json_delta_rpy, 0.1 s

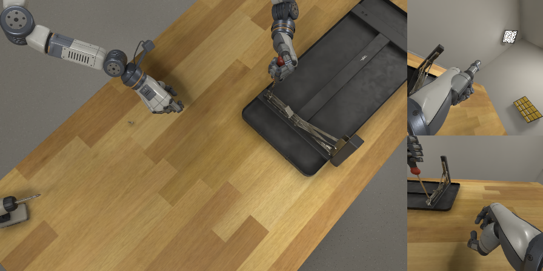R 449 224 102, -19 52 -83, 90 44 7, 9, tips 18 30 106, 18 64 108, 6 43 74, -10 40 66, -22 39 59. L 470 464 263, 66 -75 -2, -75 -66 -2, 0, tips 66 -95 80, 22 -36 65, 5 -33 66, -12 -32 67, -28 -38 70. Camera 956 315 1205, -33 -2 -94, 4 100 -3

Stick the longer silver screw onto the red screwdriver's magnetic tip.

{"right": {"grip": 0.10}, "left": {"position": {"x": -2.4, "y": -0.9, "z": 0.0}, "rotation": {"roll": 0.0, "pitch": -0.1, "yaw": -2.2}}}
